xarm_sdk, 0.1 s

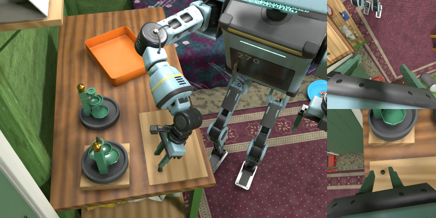R 620 -154 891, 34 -30 -89, -66 -76 0, 40. L 440 263 1124, 0 0 -100, 0 100 0, 110. Base. Camera 1113 160 1880, -54 -33 -77, -52 85 0
right.set_servo_cartesian([619.7, -154.5, 890.7, -179.9, -27.0, -41.0])
right.set_gripper_position(306)
left.set_servo_cartesian([439.7, 263.2, 1124.1, -180.0, 0.0, -180.0])
left.set_gripper_position(850)
base.move(0.0, 0.0, 0.0)

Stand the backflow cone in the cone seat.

right.set_servo_cartesian([620.9, -152.6, 880.7, -179.9, -27.0, -41.0])
base.move(0.0, -0.1, 0.0)
